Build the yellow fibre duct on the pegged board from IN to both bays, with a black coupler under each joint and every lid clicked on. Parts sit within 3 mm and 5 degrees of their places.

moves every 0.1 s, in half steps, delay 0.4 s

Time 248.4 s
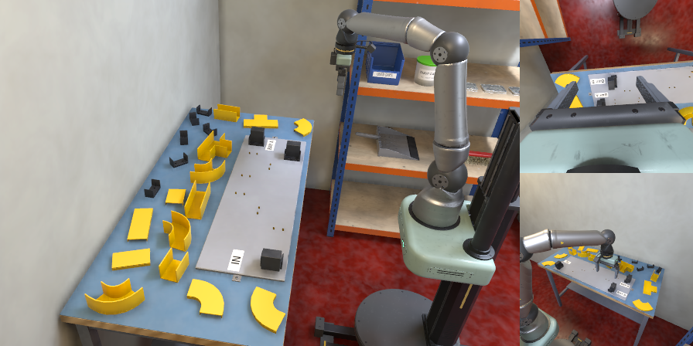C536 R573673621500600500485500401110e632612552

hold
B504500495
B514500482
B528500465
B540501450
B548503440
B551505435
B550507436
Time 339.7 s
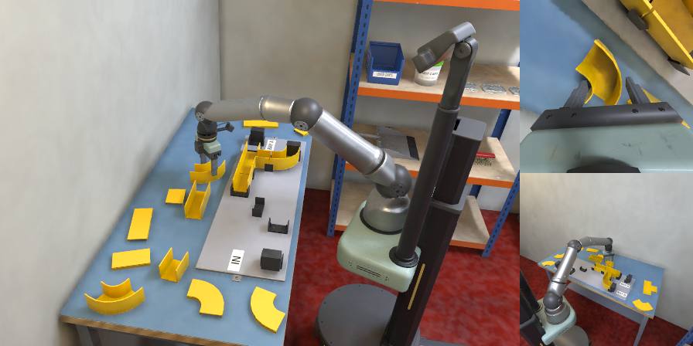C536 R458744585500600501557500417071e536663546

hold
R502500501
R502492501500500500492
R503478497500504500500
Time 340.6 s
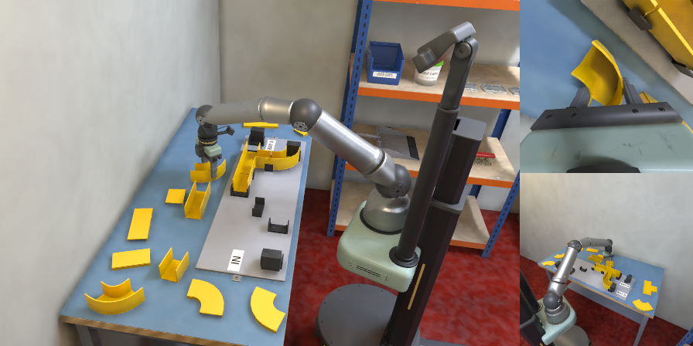C536 R459743584500600501554500416055e538660545

R543446443498560499500e547462450
R547468438498564499500
R549486437500568500500
R548498434501570498500
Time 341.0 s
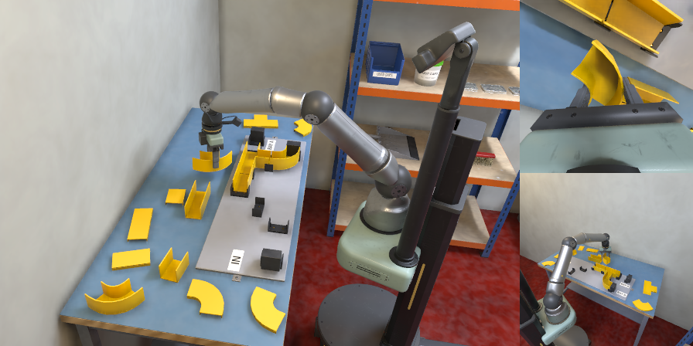C536 R465725576499600501527501404055e548650537

R551504433501570498500
R550512435500570500500e549478456
R549520437498568499500e545484456
R542528447498558499500
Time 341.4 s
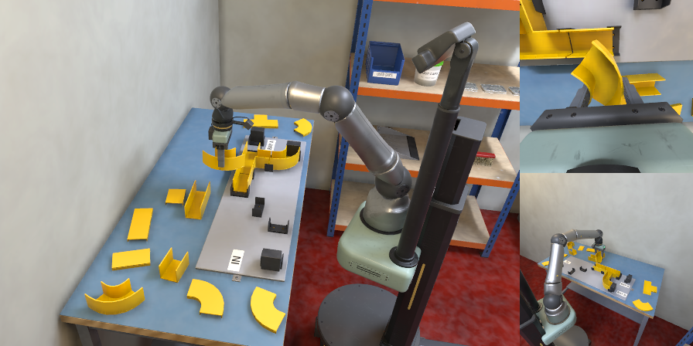C536 R475720562499600500477500403055e559643527

R531530458500544500500
R519524475500526500500
R508516488500512500500
R503508497500506500500
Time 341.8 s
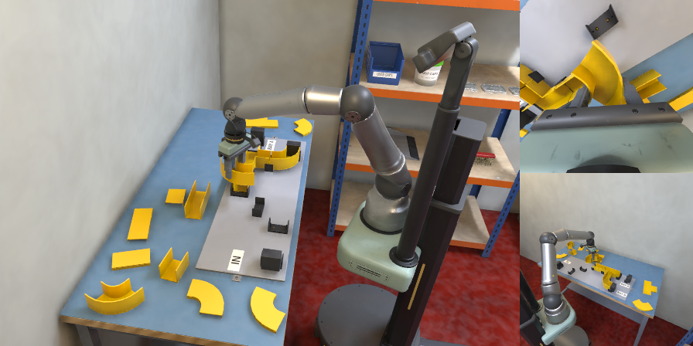C536 R486723548500600500432500427055e569639518

R501502498
hold
hold
R498504499
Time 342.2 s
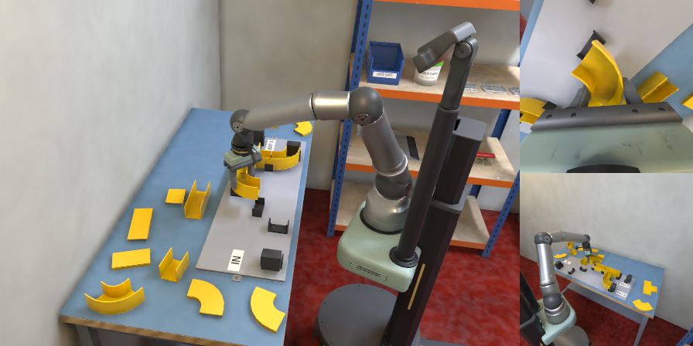C536 R490728543500600500420500440055e571639515

R496510501
R497516501
R500520500
R500526500
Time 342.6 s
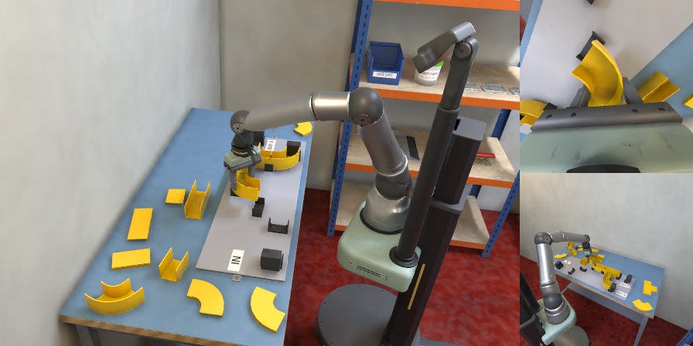C536 R490728543500600500419500441055e571639515

R500528500
R500524500
R500522500
R500522500
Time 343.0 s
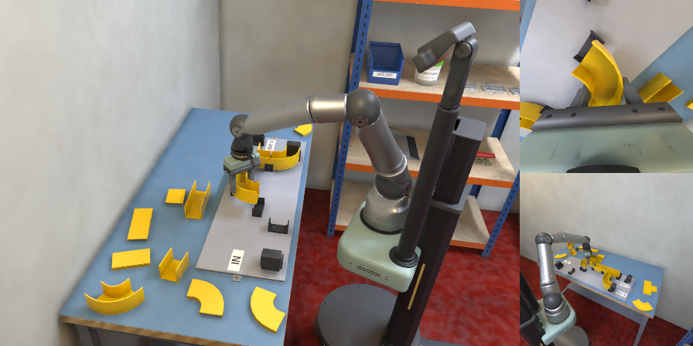C536 R490733543500600500419500441055e569640515

R500520500
R500518500
R502516501
R501512503
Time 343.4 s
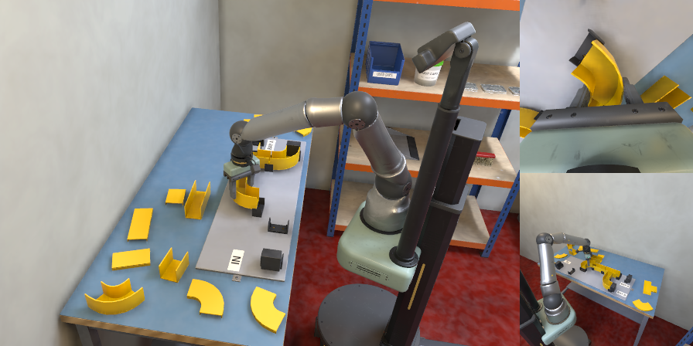C536 R490738543500600500419500441055e567642514

R499506502
R500504500
hold
hold
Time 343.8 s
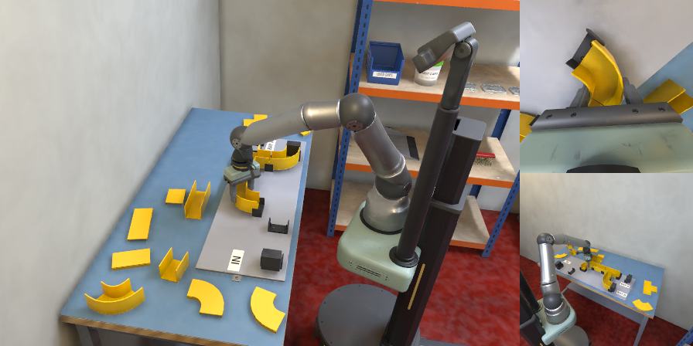C536 R490742543500600500419500441055e565643514

R500500500500500500500
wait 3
R500500500500500500513
hold
hold
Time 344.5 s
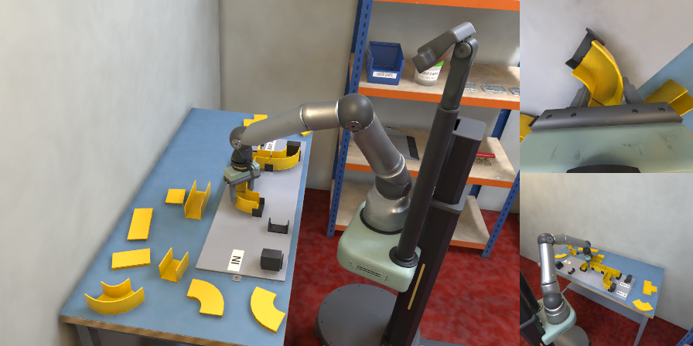C536 R490742543500600500419500441055e565643514

hold
R500498500
R500492500
R500480500
R500464500
R498452499
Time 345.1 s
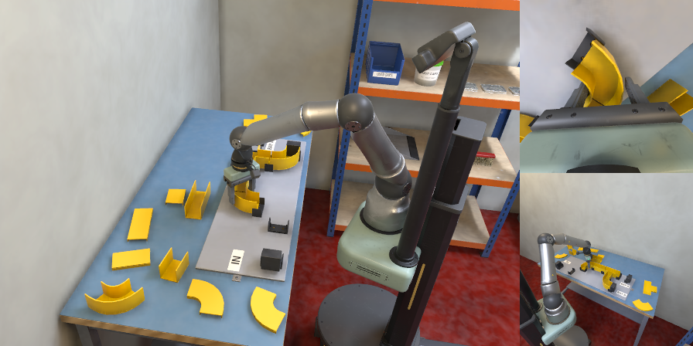C536 R490742543501600500419500441068e565643514

R492446499499504502500
R478448501500512500500
R459458503500524500500
R435476503500536500500
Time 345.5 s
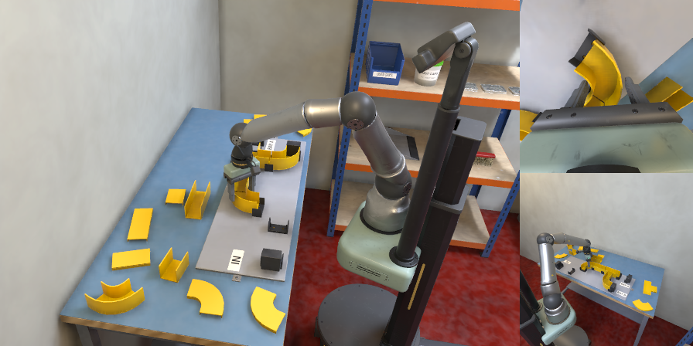C536 R490736543500600500419500441068e568640515

R415490502500550500500
R402506502500556500500e412574487
R401522504500556500500
R412532504500550500500
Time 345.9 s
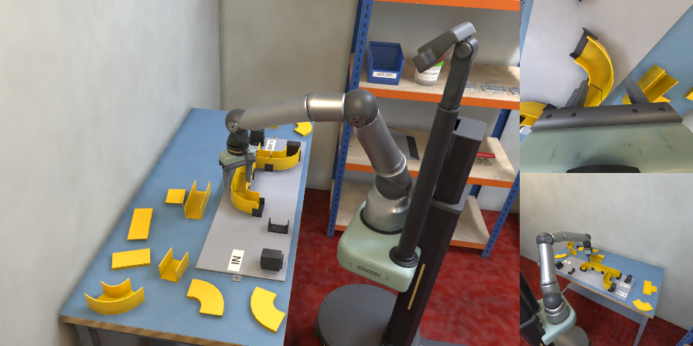C536 R483726544500600500412500452068e563643515

R431536504499540502500
R451534500499528502500
R473526499499516502500
R489516501
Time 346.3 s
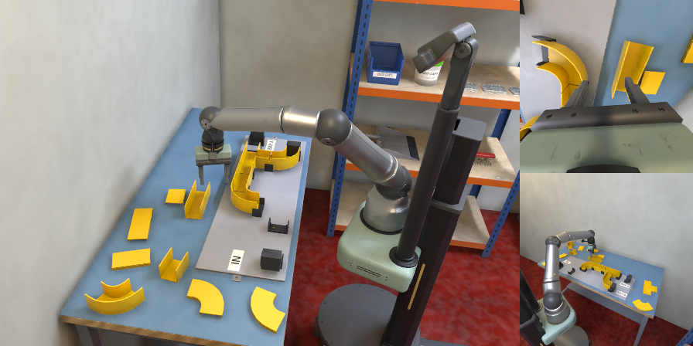C536 R462728544501600500400501492068e544660514

R497506501
hold
hold
hold
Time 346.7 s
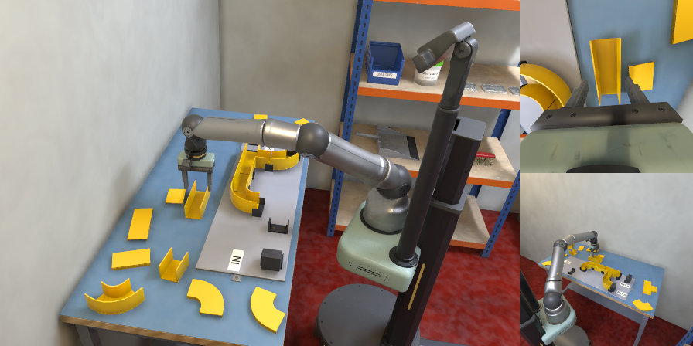C536 R453735544500600500401500510068e538667516

R500508500
R500516500
R500530500
R499538502502502501500
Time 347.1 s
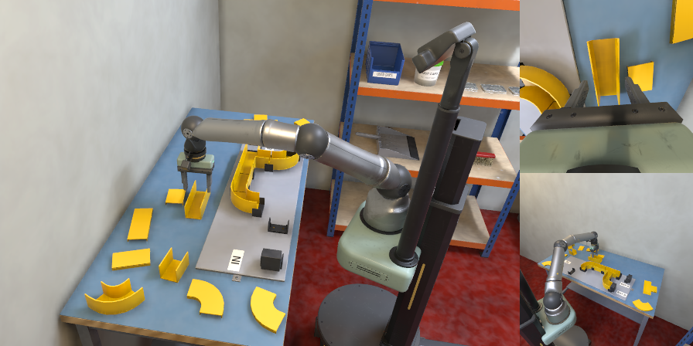C536 R453735544500600500401500510068e538667516

R499540502
R500534500
R500524500
R500514500501500498478
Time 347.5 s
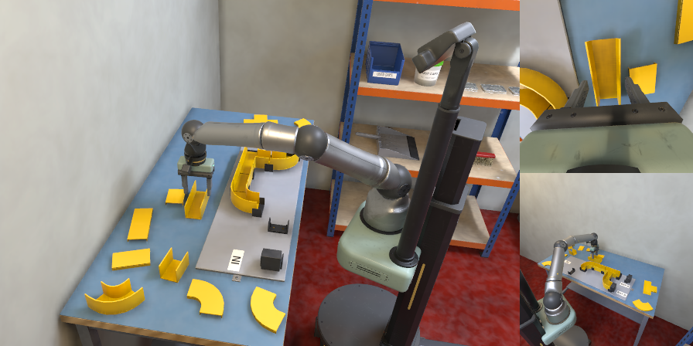C536 R453741545500600500401500511068e537669515

R500506500
hold
hold
hold
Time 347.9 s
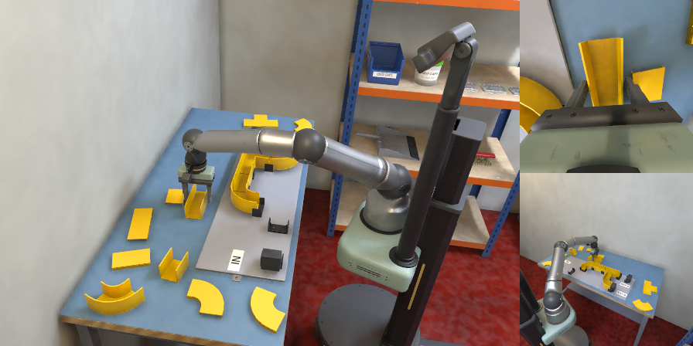C536 R453747545500600501401500511068e536671514

hold
hold
hold
hold
R500500500500500500492e502492507
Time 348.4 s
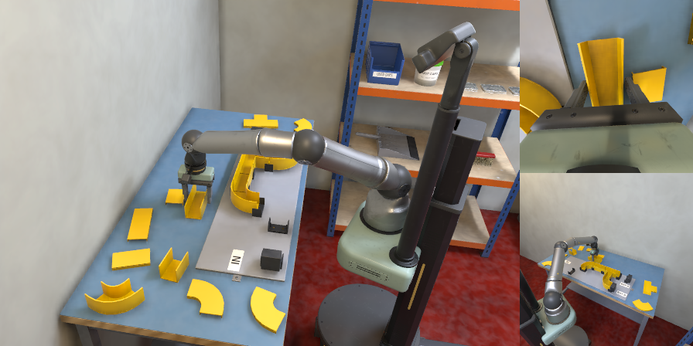C536 R453747545500600501401500511053e536671514

Re504482520
Re505478527
Re505480529
R500496500e505482527
R503488499e506484519
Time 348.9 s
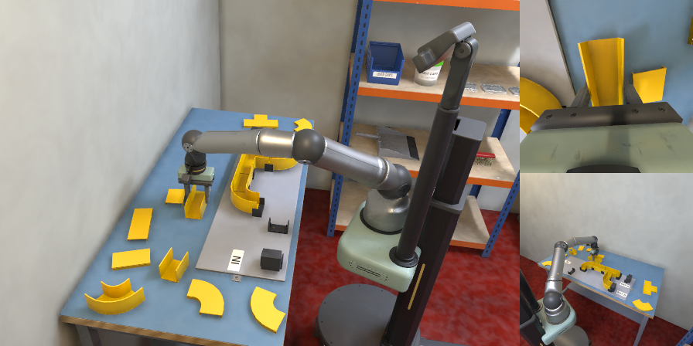C536 R453747545500600501401500511054e537669517

R506474494e512480508
R515454488e522470497
R529436478e536458489
R543426466e550448483
